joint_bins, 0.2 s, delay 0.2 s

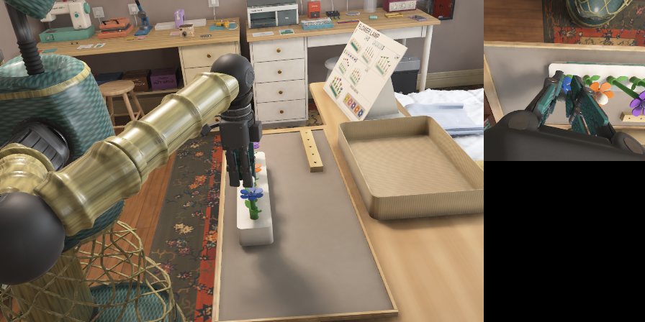R joints 122 64 77 123 110 95 -106, 572 -281 171, 0 0 -100, 25 97 0, 16. Torso joints 506. Base. Camera 616 -1110 673, -4 87 -49, 100 0 -9

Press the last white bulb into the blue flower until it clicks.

126 129 126 130 126 126 128 1 128 128 128 128
